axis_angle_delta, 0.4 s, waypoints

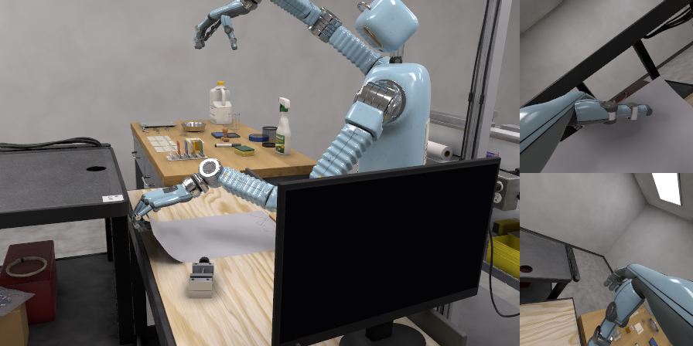R 591 62 553, 0 0 -100, 100 0 0, 108, tips 16 23 126, 25 155 127, 7 155 127, -11 156 122, -28 156 103. L 605 441 50, 17 6 -98, -70 -70 -16, 8, tips 98 -54 99, 21 -79 114, 6 -80 114, -11 -78 110, -35 -113 107. Camera -169 1415 562, 39 -88 -27, -91 -41 3

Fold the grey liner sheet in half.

right position: 0.0 0.0 0.0
left position: -2.5 -2.6 1.8; rotation: -0.71 0.71 0.00 2.3; gripper: 1.9; thumb: -1.0 1.3 0.7; index: 0.0 -0.1 0.0; middle: 0.0 0.0 0.0; ring: 0.0 -0.1 0.0; little: -0.3 0.0 0.0
